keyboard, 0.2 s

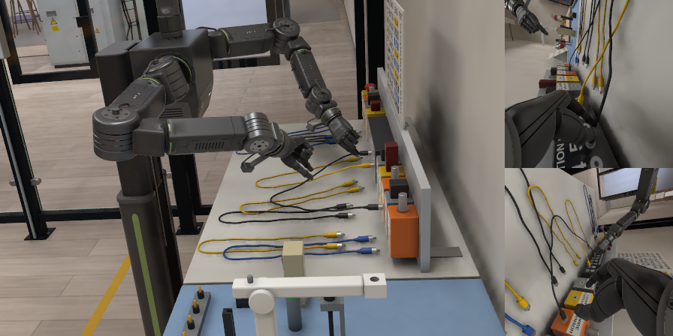R 81 550 1299, 64 76 -4, 11 -3 99, 20, tips 13 17 105, 13 62 106, 5 37 62, -8 34 55, -18 32 50. L 247 656 1663, 64 76 -9, 11 3 99, 0, tips 14 -30 105, 16 -44 106, 5 -38 54, -9 -36 47, -19 -35 43. Base. Camera 721, -4 38 93, 100 10 0

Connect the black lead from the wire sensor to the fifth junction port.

R> x1 L> a7 r9 w4 q1 z16 thumb -1 16 1 index -2 -18 1 middle 0 1 5 ring 0 1 4 little 0 2 4
